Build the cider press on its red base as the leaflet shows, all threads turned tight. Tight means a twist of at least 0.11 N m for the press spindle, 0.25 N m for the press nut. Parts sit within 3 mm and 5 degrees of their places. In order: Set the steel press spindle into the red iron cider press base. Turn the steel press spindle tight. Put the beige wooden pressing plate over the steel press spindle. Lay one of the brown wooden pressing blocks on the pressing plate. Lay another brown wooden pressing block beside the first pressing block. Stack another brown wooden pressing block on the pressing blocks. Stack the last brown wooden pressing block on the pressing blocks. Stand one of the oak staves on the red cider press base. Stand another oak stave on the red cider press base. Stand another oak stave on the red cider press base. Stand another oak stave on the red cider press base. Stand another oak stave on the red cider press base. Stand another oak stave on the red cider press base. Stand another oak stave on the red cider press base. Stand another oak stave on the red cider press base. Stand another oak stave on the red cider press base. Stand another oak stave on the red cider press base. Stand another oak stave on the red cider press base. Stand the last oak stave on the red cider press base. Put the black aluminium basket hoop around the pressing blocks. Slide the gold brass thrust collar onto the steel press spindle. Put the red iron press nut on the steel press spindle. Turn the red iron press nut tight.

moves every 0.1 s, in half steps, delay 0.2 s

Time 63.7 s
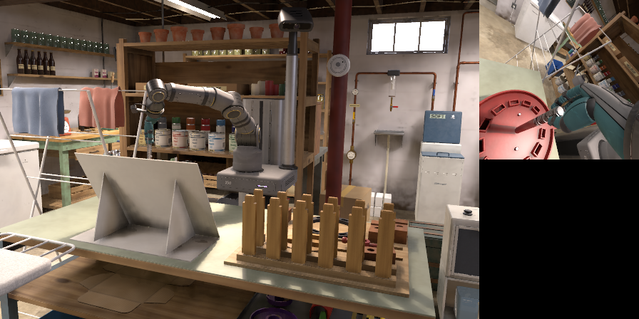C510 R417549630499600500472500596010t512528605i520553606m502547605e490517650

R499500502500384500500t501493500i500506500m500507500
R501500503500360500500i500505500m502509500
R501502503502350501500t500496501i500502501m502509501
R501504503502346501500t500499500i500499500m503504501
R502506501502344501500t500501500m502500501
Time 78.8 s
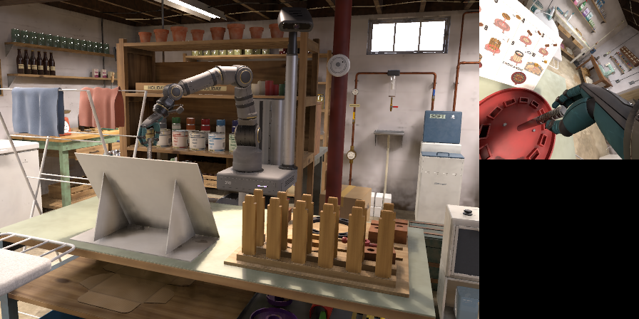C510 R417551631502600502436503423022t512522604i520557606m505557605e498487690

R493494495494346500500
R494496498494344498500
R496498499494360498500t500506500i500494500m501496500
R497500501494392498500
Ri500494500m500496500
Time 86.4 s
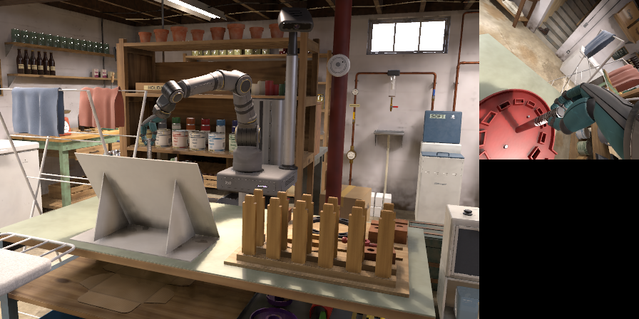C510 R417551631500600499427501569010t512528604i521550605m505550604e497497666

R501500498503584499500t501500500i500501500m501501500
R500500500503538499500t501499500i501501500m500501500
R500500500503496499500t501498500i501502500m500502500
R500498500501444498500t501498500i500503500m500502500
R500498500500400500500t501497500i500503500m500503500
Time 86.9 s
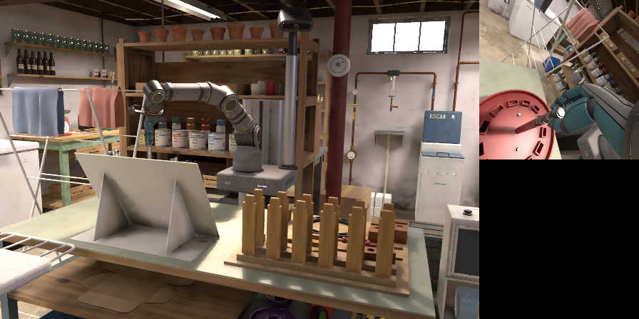C510 R417551630499600500472500596014t511526604i521552605m505552605e486510656

R501498503500368500500
R504500501500352500500i500502500
R504502501500344500500t500499500m500501500
R504502499500344500500t500499500i499501500m500501500
R503502499499346502500i499501500m500501500
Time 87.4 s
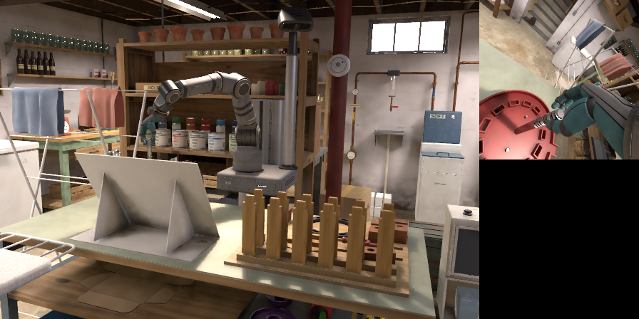C510 R416550631500600499412501548020t512523604i521556605m505555605e499493672

R502500501499352502500m500501500
R500498500499362502500
R497496501499372504500
R495494502499378504500
R495496502497376503500
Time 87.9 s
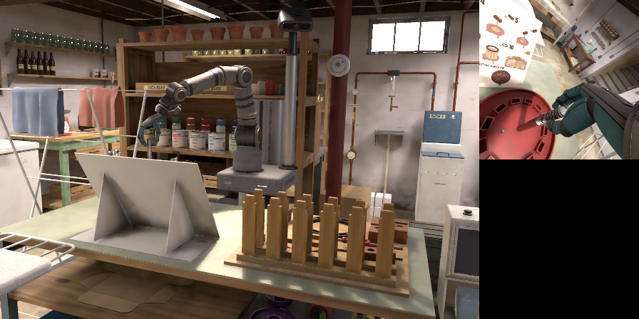C510 R418551631502600501411502455022t512522604i520557605m505557605e500486690

R494494500495372502500
R492494497496362501500
R493494495494354500500
R495496496494346500500
R497498497494346498500t501501500i500499500m500499500
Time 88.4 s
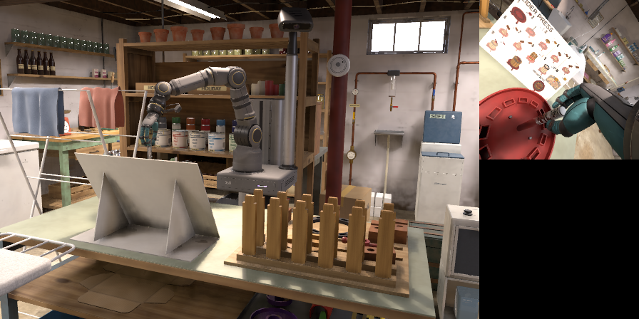C510 R417551631500600502475502403022t512522604i520557605m505557605e490489688

R498498499494370498500t501504500i500496500m500495500
R497500501497404497500
R499500504497444497500t500504500i500496500m500495500
R499500502499472497500t499500500i500499500m500499500
Rt501510497i499495499m500495498
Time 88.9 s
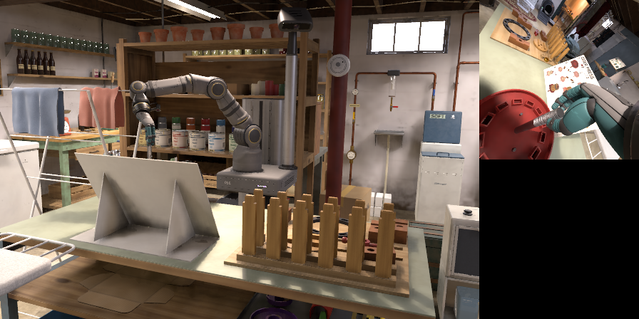C510 R416550631500600500553500415014t513526604i520553605m505552605e473501681

Rt502519493i499491497m499491496
Rt502516495i499493498m499493497
Rt502517494i499492497m500492496
Rt502518493i498491497m500492496
R500500500500510500500t502517493i498492497
R500498500500522500500t501515494i498493497m500493497
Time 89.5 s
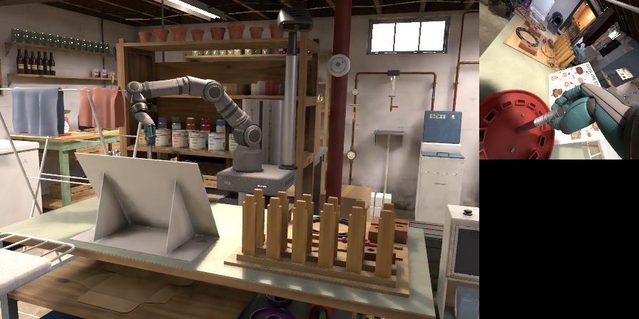C510 R416551631501600500556499417010t513528604i520551605m505551605e471502680

R500498500500558500500t501514495
R500498500502598501500i499493498
R502498501502630501500
R502500501500646500500t501515495
R502500501499646502500t502517493i499492497m499492496
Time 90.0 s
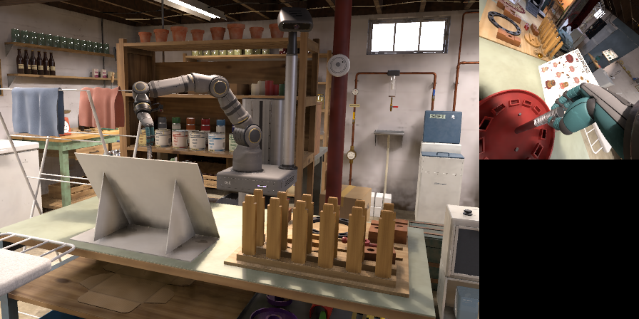C510 R416551631500600501507501400010t513528604i520551605m506551605e481494684

R501500503499642502500t502519493
R502500501499634502500m499491496
R500500500497626501500t503519493i498491497
R501500498497620503500m500489495
R499500497499620502500t503517493
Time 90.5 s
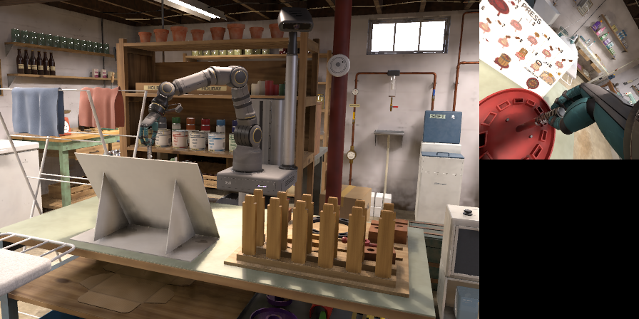C510 R417551631501600501431502428010t512530603i520551605m505552605e498486691

R499500497499626504500t502516493
R499498497501634503500m499489495
R497498497502644505500t502515494e503532399
R497498497503652503500m499490496
R497498497505656504500t503517494
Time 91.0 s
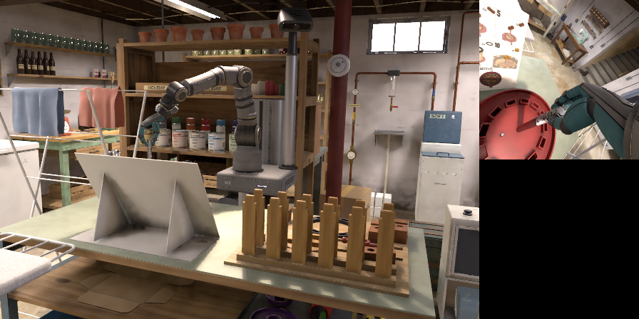C510 R417551631502600499401502514010t512529603i520551605m505551605e500488683

R498498499503656503500t503517493
R499498497504656501500
R501500498504636501500t502510497i499496499m500496498
R501500498503604499500t500501500i500501500m500501500
Rt501499500
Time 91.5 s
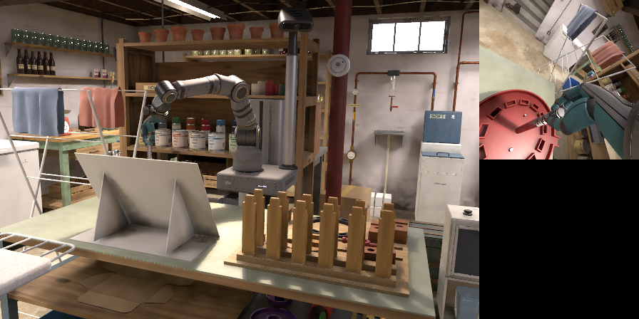C510 R416551630499600499451500587010t512528604i520550605m505551605e492504660

R502500501503518499500t501498500i500502500m500501500
R502500501503470499500t501498500i500502500m500501500
R502500501500420500500t501498500i500503500m500502500
R502498501500380500500t500498500m500503500
R501500503500358500500
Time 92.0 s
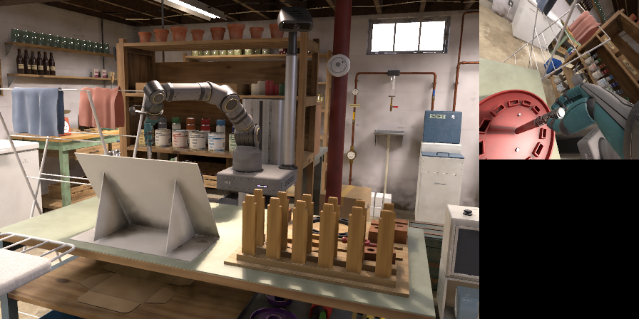C510 R416551630500600500460500592016t512525604i520554605m505553605e490507658

R504500501500348500500t500498500i500501500
R502502501500344500500i500501500m500501500
R503502499500344500500i500501500
R503502499500348500500i500501500m500501500
R502500501499356502500
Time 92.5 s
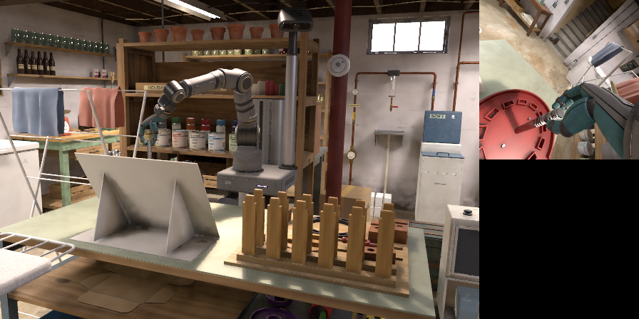C510 R417551631501600500400501509021t512523604i520556605m505556605e501489679

R499496502499368504500
R497494503499376504500i500501500
R495494502497378503500
R494496500497374503500
R492496497495366502500
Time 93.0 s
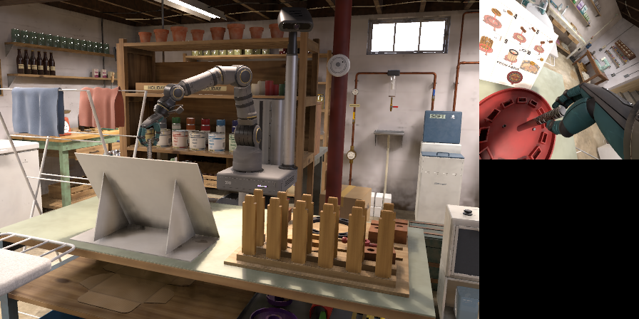C510 R418551631502600502424502436022t512522604i520557605m505557605e499486691

R493494495494358500500
R495494496494350500500
R495496496494344498500
R496498499494354498500t500503500i500497500m500496500
R497500501494386498500i500496500m500495500
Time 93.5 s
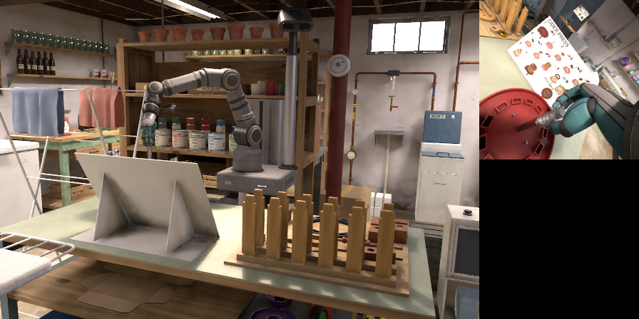C510 R417551631500600502516502401022t512522604i520557605m505557605e484492685

R499500502497428497500m500495500
R501500503499474497500t500503500i500496500m500496500
R500500500500520500500i500496500
R500500500500572500500t500503501i500497500m500500499
R502500501500612500500t501508498i499496499m500495498
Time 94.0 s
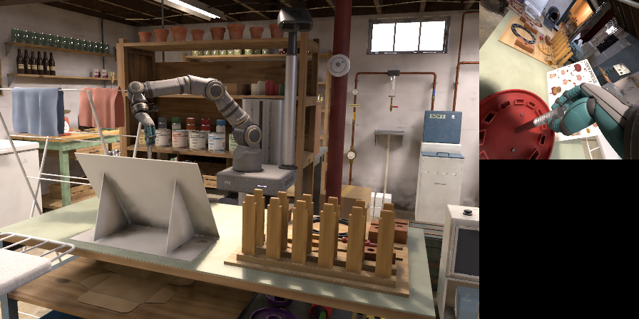C510 R416551631500600500549500413013t512526604i520552605m505551606e473500681

R501500503500638500500t503520492i498491496m499489495
R501500503498646499500t504523490i498489496m499488495
R501498503499646502500t504523490i498488496m499488495
R502498501499640502500t504521491i498489496
R503498499499632502500t503519492i498489496m500489495
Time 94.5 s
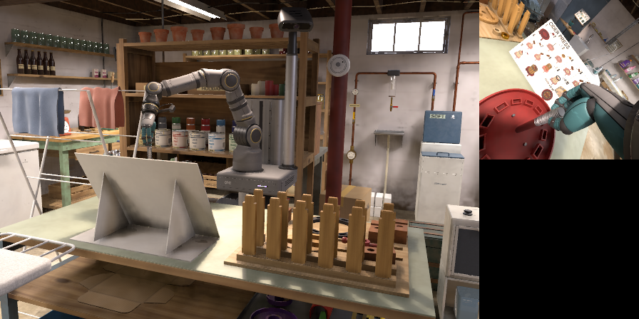C510 R417551631501600501469501405009t512529604i520551605m504550605e491489688

R503498499497622503500t503516494i498490497m501490496
R501498496497620503500t502513496i499491497m501492497
R501498496499622504500t502511496i499492497
R499498496499630502500t501509497m500493497
R499498496501640503500t502508498i498494498m500494498
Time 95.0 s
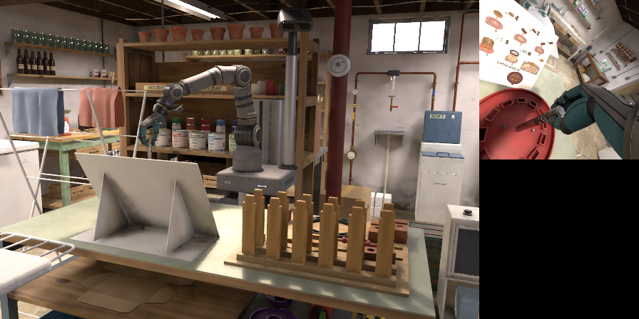C510 R417551631502600500405502468009t512529604i521552605m505550605e500486690

R499498496502648505500t502507498
R499496497502654505500t502509497i498494498
R499496497502656505500
R499498497503656503500
R499498496504650501500t501508498i499496499m500497498
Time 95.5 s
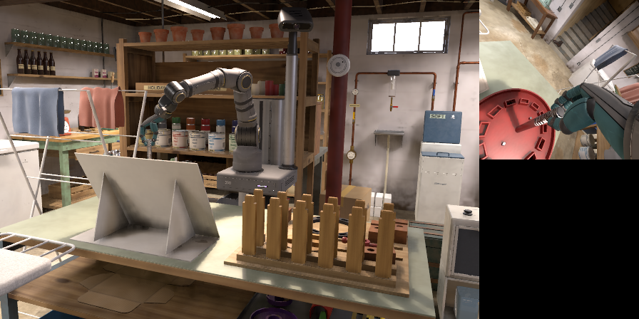C510 R417551631501600499415501552010t512527604i520551605m505549605e499494671

R499500496503620499500t501503500i500499500m500499500
R501500498503586499500t502500500i500501500m500501500
R503500499503548499500t502499500i500502500
Rt502498500i500503500m500500499
Rt501498500i500503500m500501499
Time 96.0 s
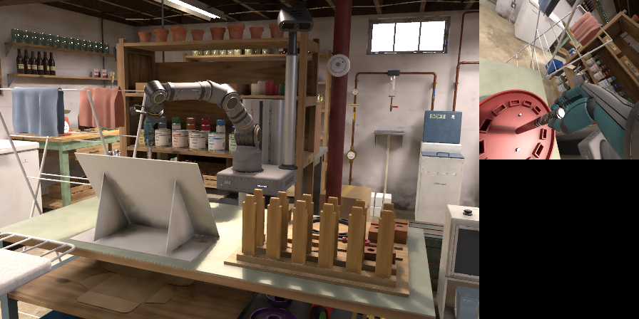C510 R417551630499600500475500597014t511525604i520552605m505552606e486510657

Rt501496500i500504500m500503499
R500500500t500498500i500502500m500503500
Rm500503500
Ri500501500m500503500
Rt500499500
hold
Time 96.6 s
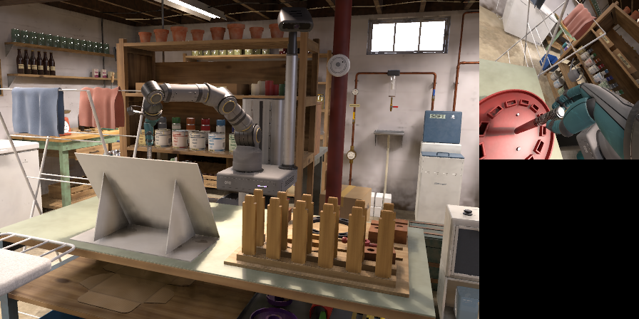C510 R417551630500600501478499597021t512522604i520556605m505556605e484512656

R497500501t501499500
hold
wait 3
R500500500500490500500
R500500500498472499500
R500498500498434499500
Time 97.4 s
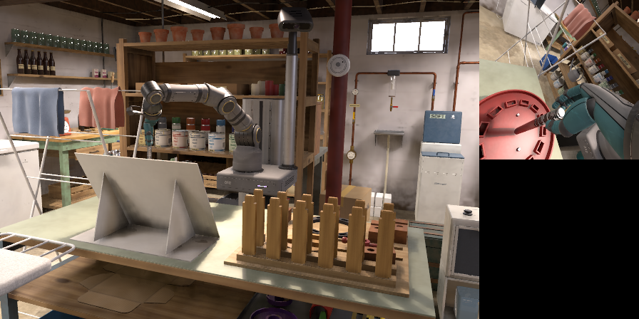C510 R416551630500600501477499597022t513522604i520556605m505557605e484512656

R500496500500394500500
R502498501500364500500
R504500501500354500500
R504502499500378500500
R503502499499412502500
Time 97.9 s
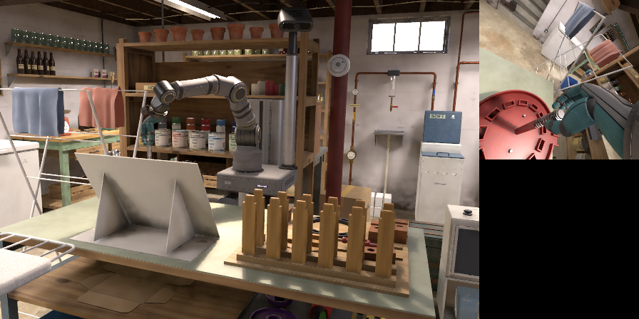C510 R416551631500600500418500557023t513522604i520556605m505557605e497497667

R501500498499450502500
R501500498
hold
hold
hold
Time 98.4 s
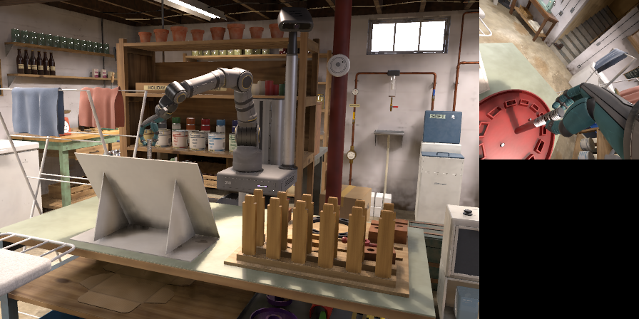C510 R417551631500600500405500530023t513522604i520556605m505557605e500490677

hold
Rt500505500i500496500m500495500
hold
Ri500496500m500495500
Rt500504500i500496500m500495500
Rt500504500i500496500
Rt500506498i499498499m500497498
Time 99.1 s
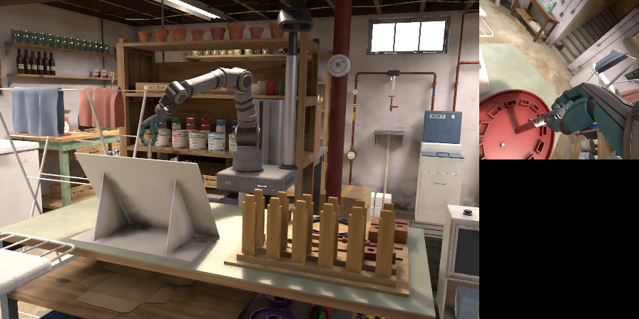C510 R417551631500600500405500530013t513526605i520552605m505551606e500490677

Rt502520492i498492497m500491495
Rt503530485i497487494m499486492
R498498499500510500500t503528486
R498498499500528500500t504528486i498486494
R497498501500546500500
R497498501500558500500
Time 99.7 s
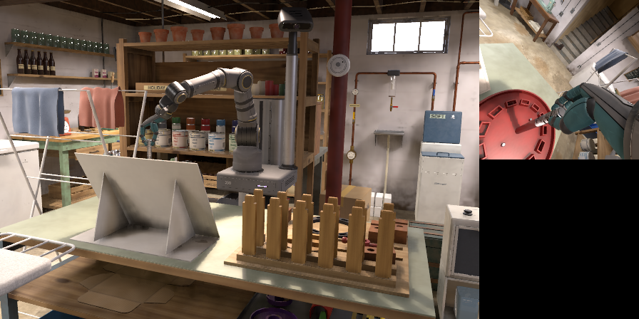C510 R417551630500600500407500537008t512529604i519550605m503550605e500491676

R497498501500556500500t505526487
R497498501500546500500t505525488i498488495m502488494
R497498501500536500500t505523489m502489494
R497498501500528500500t506522490i498489496
R497498501500524500500t506521491i497490496m500489495
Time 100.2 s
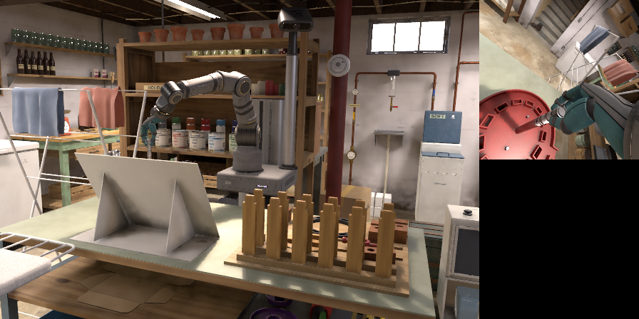C510 R417551630499600500423500564008t510529603i521550604m505551605e498496668

R497498501500522500500t506520492
R497498501500530500500t507520492i497491497m500489495
R497498501500542500500i498492497
R497498501500546500500t507520492
R499498502500542500500
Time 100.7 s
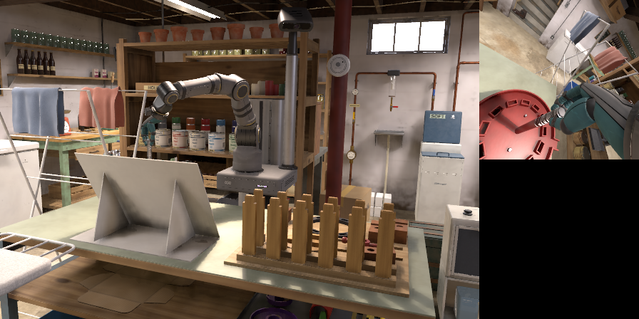C510 R417551630499600500437500578009t510529604i520549604m505551605e495500663

R499498502500532500500t509519492m499490495
R499498502500526500500m499489495
R499498502500524500500
R499498502500524500500t511520492
R499498502500494500500
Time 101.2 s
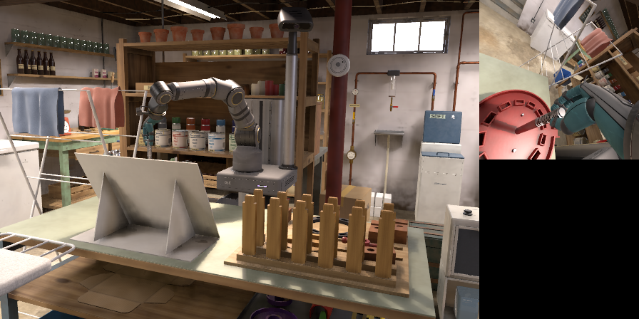C510 R416551630499600500453499588009t509529603i520549604m505551605e491505659

hold
hold
hold
hold
Rt506511497i499496499m500494498
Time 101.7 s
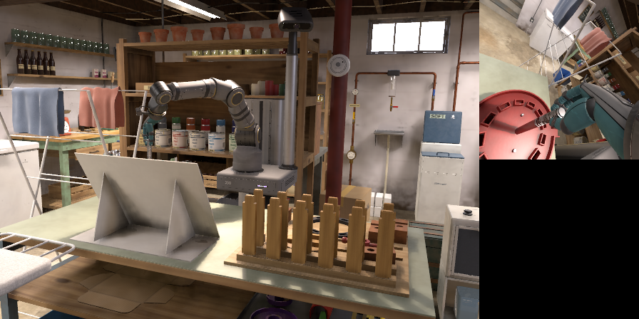C510 R416551630499600500451499587009t510529604i520549604m505551605e492504659

Rt499500500i500499500m500499500
Rt500499500i500501500m500501500
R500498500t500499500i500502500m500502500
Rt501499500i500503500m500503500
Rt501498500i500503500m500503500
Rt501497500i500504500m500503500
Rt501496500i500502500
Rt502497500i500502500
Rt502498500
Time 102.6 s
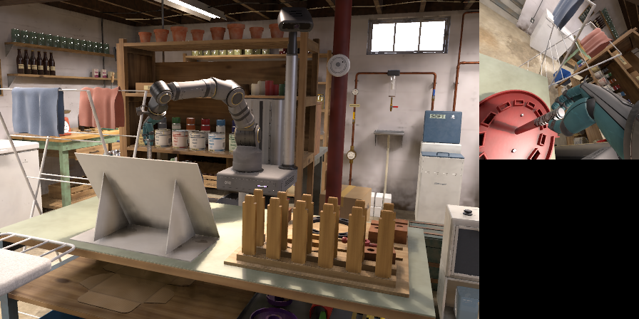C510 R417551630499600500451499587020t510523604i520555605m505556605e492504659

Ri500502501
R499498502t502500501
hold
Rt501500500
R500498500
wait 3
R498480499
R502460501t500497500i499503500m500503500
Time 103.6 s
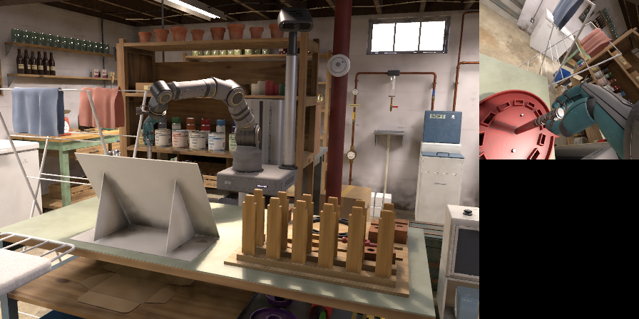C510 R417550630499600500451499587022t512522604i521557606m505556605e492504660

R515454501t500492500i499508500m500509500
R533460501t500487500i500513500m500514500
R568480495498494499500t500483500i500516500m500517500
R601498486496488499500t500482500i500518499m500517499
R626518465492474499500t500483500i500516500m500517500
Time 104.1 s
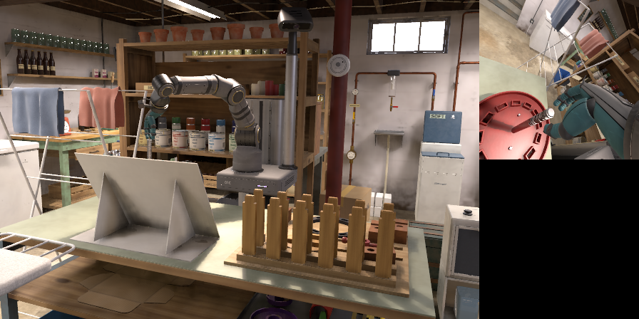C510 R422544630499600500450500587053t512507605i520572606m505573606e494502661

R640534442490462498500t500488500
R643546422486448497500i500505499
R640552408484438498500
R636556400480430497500
R631556396478426496500
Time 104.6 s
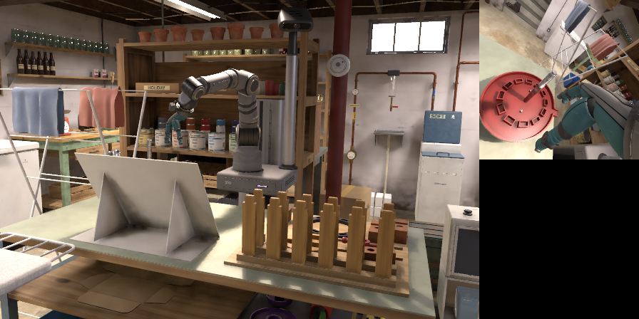C510 R446550619500600493430505571080t512493604i520584606m505587606e508492671

R629558396476422496500
R625558396476418496500
R622556397475416497500
R617556400474416497500
R616554402474414497500
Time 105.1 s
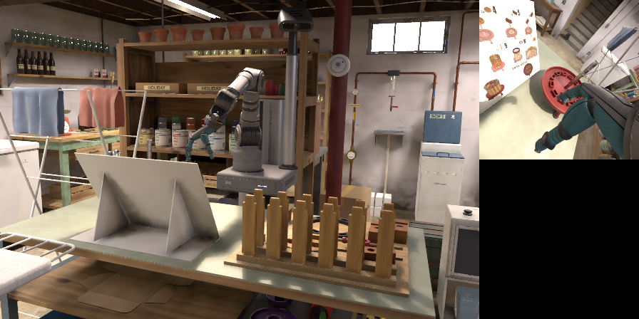C510 R471561599509598481404514526080t512493604i520583606m505587606e514490676

R615554401474414497500
R615554401474414497500
R615556401474416497500
R617556400474416497500
R618556398474416497500
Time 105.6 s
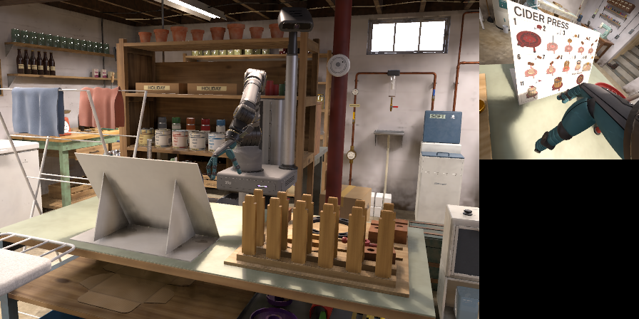C510 R497573578526593474408515463080t512493604i520583606m505587606e516492673

R621558395474418497500
R622560393475420497500
R624560392476426496500
R624558392478432496500
R618554396481444495500
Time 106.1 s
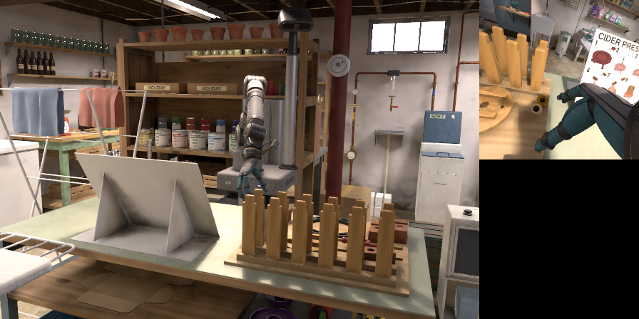C510 R520583560539590478438508422080t512493604i520583606m505587606e514501660

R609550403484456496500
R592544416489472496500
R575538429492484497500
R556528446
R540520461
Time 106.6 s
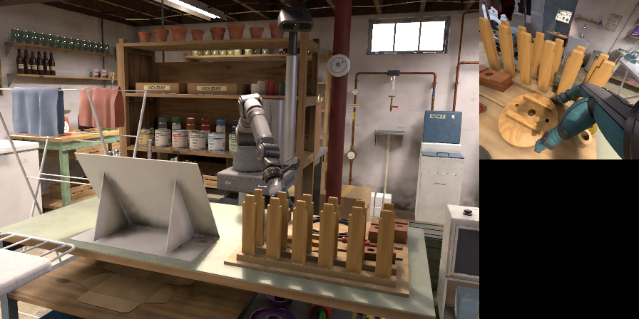C510 R541593542546587483463501407080t512493604i520583606m505587606e512519645

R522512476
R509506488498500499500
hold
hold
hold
